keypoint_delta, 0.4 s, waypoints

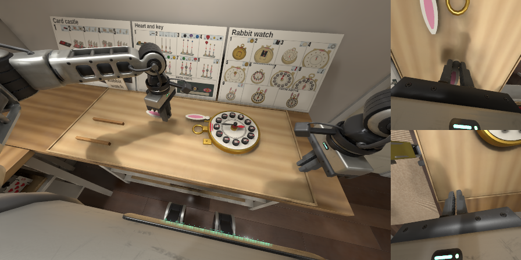R 301 348 137, 0 100 0, 9 0 100, 6. L -109 366 341, 0 100 0, -35 0 -94, 18. Base. Head 10 53. Camera 438, 0 80 60, 100 0 0

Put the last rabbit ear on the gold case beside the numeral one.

R500500500500500496501500505 L604505445510499516490499484 B500500500
